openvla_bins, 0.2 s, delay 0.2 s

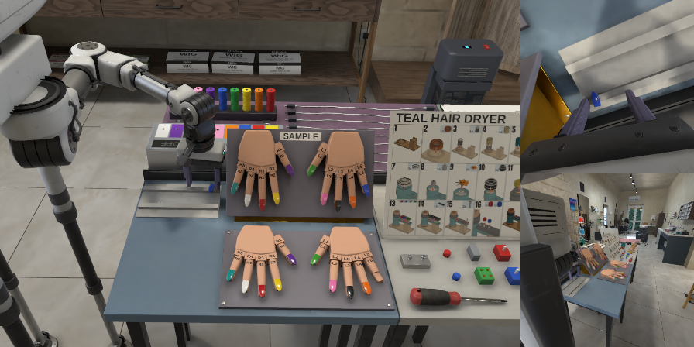R -148 24 1181, -3 77 64, -99 -11 9, 64. Base. Camera 1665, 2 -77 -64

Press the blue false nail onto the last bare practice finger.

128 128 128 127 128 128 149 128 128 128
